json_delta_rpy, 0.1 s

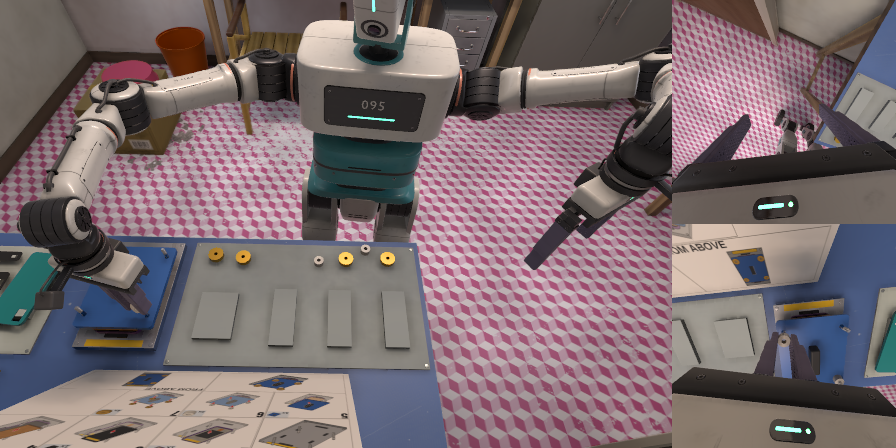R 545 -409 92, 0 0 -100, -15 -99 0, 21. L 399 354 216, 0 0 -100, 58 -81 0, 128. Base. Camera 797 -23 743, -60 -4 -80, -10 99 3

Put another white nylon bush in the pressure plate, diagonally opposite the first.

{"right": {"position": {"x": -0.1, "y": -0.4, "z": -2.7}, "grip": 0.13}}
